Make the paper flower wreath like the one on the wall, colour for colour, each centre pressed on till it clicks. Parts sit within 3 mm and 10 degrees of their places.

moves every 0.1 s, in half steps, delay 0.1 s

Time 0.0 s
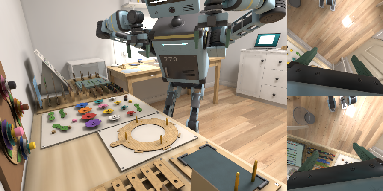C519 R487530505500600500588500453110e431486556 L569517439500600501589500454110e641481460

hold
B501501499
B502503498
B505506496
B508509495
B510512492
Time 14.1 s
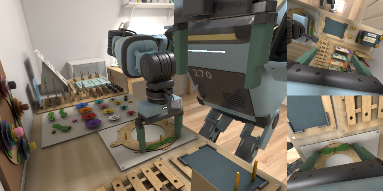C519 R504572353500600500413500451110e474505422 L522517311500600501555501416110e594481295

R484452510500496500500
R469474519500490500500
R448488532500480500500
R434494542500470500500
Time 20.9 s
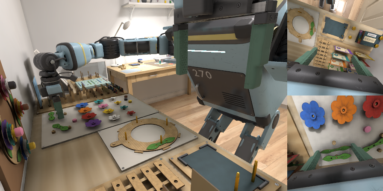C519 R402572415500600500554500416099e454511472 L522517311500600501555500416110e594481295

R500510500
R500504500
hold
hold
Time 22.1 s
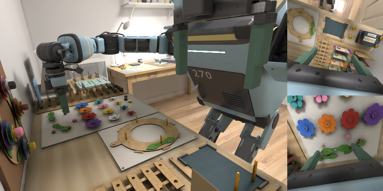C519 R415562405500600500553500415099e454506472 L522517311500600501555501416110e594481295

R583504443501502498500
R584500441
R587500439500502500500
R585500439500502500500
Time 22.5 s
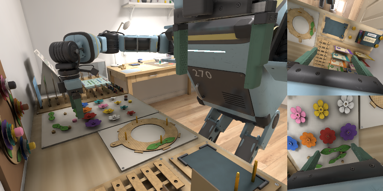C519 R433563393500600500552500414099e455505467 L522517311500600501555500416110e594481295

R584500441
R583500443501502498500
R584500441500502500500
R582500440500502500500
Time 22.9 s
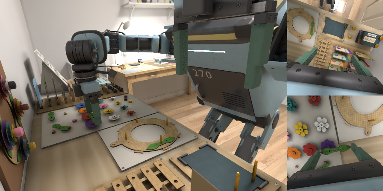C519 R451563380500600500550500414099e456504457 L522517311500600501555500416110e594481295

R584500441e521490442
R581502442498502499500
R576504447
R565506454
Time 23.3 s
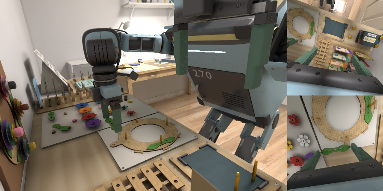C519 R469563367500600500549500413099e461503444 L522517311500600501555500416110e594481295

R546506468
R527506481
R511504491
R503502497
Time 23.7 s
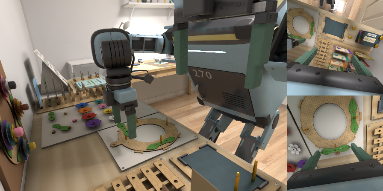C519 R478564360500600500549500413099e465504436 L522517311500600501555500416110e594481295

hold
hold
R499504502
R501508504
R501512503
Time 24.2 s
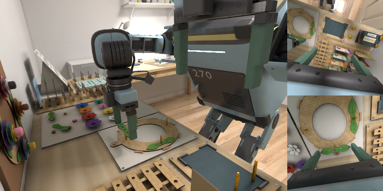C519 R478565360500600499549500413099e465504436 L522517311500600501555501416110e594481295

R500518500
R500530500
R500536500
R500528500
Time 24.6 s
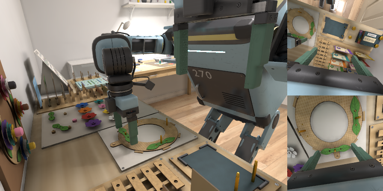C519 R478570361500600500549500413099e464507436 L522517311500600501555501416110e594481295

R500514500
hold
hold
R500500500500502500511
hold
